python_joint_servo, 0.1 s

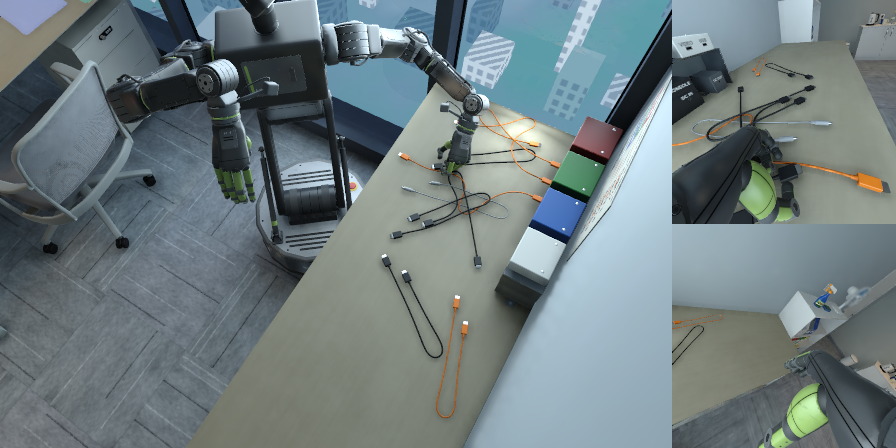R joints 123 19 -77 79 -96 101 -121, 501 -49 525, 0 0 -100, 100 0 0, 96, tips 15 -12 123, 21 106 124, 4 106 125, -13 107 122, -28 104 102. L joints -40 36 45 95 95 -71 -33, 227 468 13, -4 -50 -87, -100 5 2, 20, tips 16 -22 107, 17 -71 108, 6 -44 74, -10 -40 66, -21 -39 59. Torso joints 474. Base. Camera 1150 161 1526, -45 -3 -89, 10 99 -8
right.servo_j([2.140, 0.333, -1.344, 1.387, -1.680, 1.755, -2.106])
right.gripper.move(0.096)
right.move_thumb(0.015, -0.012, 0.123)
right.move_index(0.021, 0.106, 0.124)
right.move_middle(0.004, 0.106, 0.125)
right.move_ring(-0.013, 0.107, 0.122)
right.move_little(-0.028, 0.104, 0.102)
left.servo_j([-0.704, 0.624, 0.792, 1.663, 1.660, -1.245, -0.581])
left.gripper.move(0.020)
left.move_thumb(0.016, -0.022, 0.107)
left.move_index(0.017, -0.071, 0.108)
left.move_middle(0.006, -0.044, 0.074)
left.move_ring(-0.010, -0.040, 0.066)
left.move_little(-0.021, -0.039, 0.059)
torso.move(0.474)
base.move(0.000, 0.000, 0.000)

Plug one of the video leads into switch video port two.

left.servo_j([-0.699, 0.618, 0.782, 1.656, 1.655, -1.240, -0.591])
